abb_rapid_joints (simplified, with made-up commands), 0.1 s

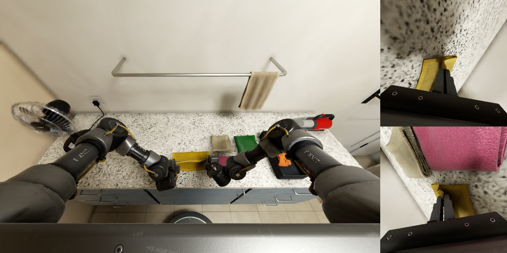R joints 66 17 -139 103 8 -69 42, 472 -111 300, 68 14 -72, -73 6 -68, 4. L joints 66 9 -135 103 -28 -78 80, 451 94 302, 71 -7 -70, 70 13 70, 3. Torso joints 936. Base. Head 0 50. Camera 127 0 1040, 64 0 -77, 0 -100 0
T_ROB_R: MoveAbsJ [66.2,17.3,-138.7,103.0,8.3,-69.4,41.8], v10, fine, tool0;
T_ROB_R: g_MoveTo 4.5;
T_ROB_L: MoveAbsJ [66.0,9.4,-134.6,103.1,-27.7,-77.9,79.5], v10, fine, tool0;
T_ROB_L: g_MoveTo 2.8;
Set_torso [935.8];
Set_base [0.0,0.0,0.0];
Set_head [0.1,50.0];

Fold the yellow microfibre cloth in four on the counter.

T_ROB_R: MoveAbsJ [65.7,14.0,-145.2,101.5,17.6,-71.9,39.9], v300, fine, tool0;
T_ROB_R: g_MoveTo 3.2;
T_ROB_L: MoveAbsJ [65.0,7.1,-138.3,101.6,-25.5,-80.1,81.0], v150, fine, tool0;
T_ROB_L: g_MoveTo 2.5;
Set_base [0.1,0.0,0.0];
Set_head [0.2,50.0];
